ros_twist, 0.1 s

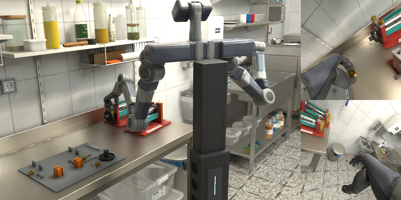R 282 -462 361, 0 0 -100, 100 1 0, 70, tips 15 4 124, 24 89 126, 6 89 125, -10 41 65, -22 39 59. L 499 320 202, 0 0 -100, -78 -63 0, 18, tips 15 -30 124, 24 -63 125, 6 -65 125, -10 -42 56, -22 -42 51. Base. Camera -1357 740 768, 91 -33 -26, -35 -94 -3

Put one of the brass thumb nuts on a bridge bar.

right_twist: {linear: {x: 0.000, y: 0.000, z: 0.000}, angular: {x: 0.00, y: 0.00, z: 0.00}}
right_gripper: {position: 0.070}
right_thumb: {thumb_x: 0.000, thumb_y: 0.000, thumb_z: 0.000}
right_index: {index_x: 0.000, index_y: 0.000, index_z: 0.000}
right_middle: {middle_x: 0.000, middle_y: 0.000, middle_z: 0.000}
right_ring: {ring_x: 0.000, ring_y: 0.000, ring_z: 0.000}
right_little: {little_x: 0.000, little_y: 0.000, little_z: 0.000}
left_twist: {linear: {x: 0.127, y: -0.195, z: 0.062}, angular: {x: 0.02, y: 0.01, z: -0.18}}
left_gripper: {position: 0.003}
left_thumb: {thumb_x: 0.000, thumb_y: -0.009, thumb_z: -0.005}
left_index: {index_x: 0.000, index_y: 0.000, index_z: 0.000}
left_middle: {middle_x: 0.000, middle_y: 0.000, middle_z: 0.000}
left_ring: {ring_x: 0.000, ring_y: 0.000, ring_z: 0.000}
left_little: {little_x: 0.000, little_y: 0.000, little_z: 0.000}
cmd_vel: {linear: {x: 0.000, y: 0.000}, angular: {z: 0.00}}
